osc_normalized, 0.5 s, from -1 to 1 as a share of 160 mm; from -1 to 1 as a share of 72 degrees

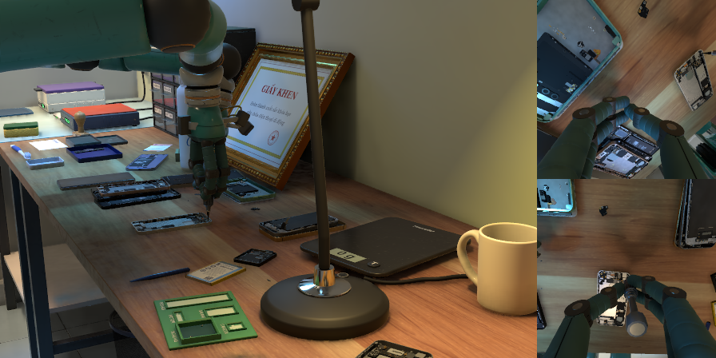R 518 -105 63, 1 0 -100, 9 -100 0, 4, tips 0 -10 145, 12 9 146, -12 13 145. L 563 42 38, -28 -12 -95, -70 -65 29, 0, tips 0 6 145, 12 -4 146, -12 -3 146. Base. Camera 71 -1256 391, 43 87 -25, 90 -45 -2

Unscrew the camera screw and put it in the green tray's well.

[-0.001, -0.002, -0.011, 0.000, 0.000, 0.000, 1.00, 0.000, 0.017, -0.006, 0.000, -0.017, -0.006, 0.000, -0.013, -0.001, 0.000, 0.000, 0.000, 0.000, 0.000, 0.000, 1.00, 0.000, 0.000, 0.000, 0.000, 0.000, 0.000, 0.000, 0.000, 0.000, 0.000, 0.000, 0.000]
